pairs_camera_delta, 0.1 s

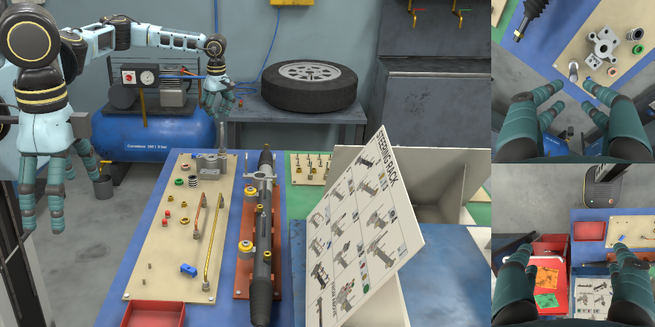R -253 44 648, 0 88 47, 6 -47 88, 112, tips 19 -66 131, 19 66 131, -19 66 131, -19 -66 131. L -92 -170 1543, 1 88 47, -80 29 -53, 26, tips 19 21 131, 19 -21 131, -19 -21 131, -19 21 131. Base. Camera 757, 0 -88 -47

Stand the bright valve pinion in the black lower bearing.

R: position x=+0 y=+0 z=+0 | L: position x=+0 y=+17 z=+9 rotation rx=+0.4 ry=-0.2 rz=+0.3 grip=-1 thumb thumb_x=+0 thumb_y=+0 thumb_z=+0 index index_x=+0 index_y=+0 index_z=+0 middle middle_x=+0 middle_y=+0 middle_z=+0 ring ring_x=+0 ring_y=+0 ring_z=+0 | base forward=+0 left=+0 turn_left=+0.0
